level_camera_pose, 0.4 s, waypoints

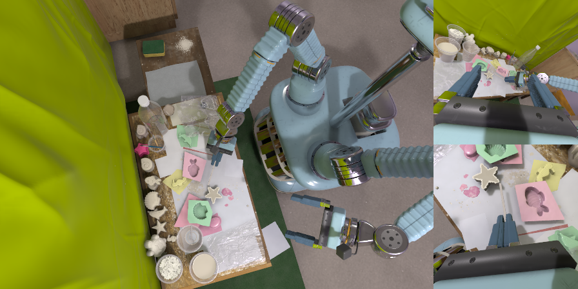R -1 1074 219, -22 82 -52, -96 -8 28, 4. L 207 800 13, -90 35 27, 10 -43 90, 94. Camera 1118, 0 97 26, 100 0 0
R500769305478582448404492528004 L552700253410535527510457590094

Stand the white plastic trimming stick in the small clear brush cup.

R494756308469586460407465495006
